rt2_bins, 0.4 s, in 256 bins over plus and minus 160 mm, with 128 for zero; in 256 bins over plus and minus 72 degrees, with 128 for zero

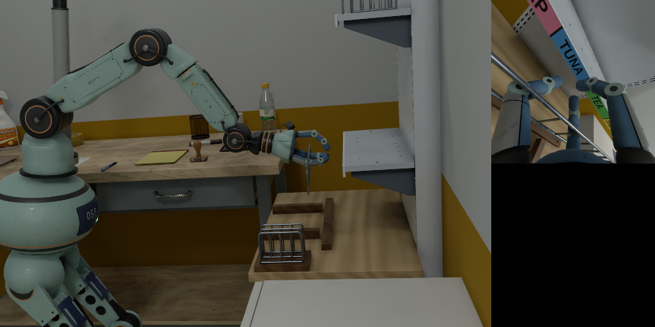R 770 17 961, 97 0 -23, 11 -87 49, 27, tips 0 -27 144, 12 7 142, -19 12 144. Base. Camera 829 -1642 1337, -17 96 -23, 98 15 -9

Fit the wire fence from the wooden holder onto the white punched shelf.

0 143 128 199 128 128 128 234 128 128 128 128 128 128 128 128 128 128 128 128
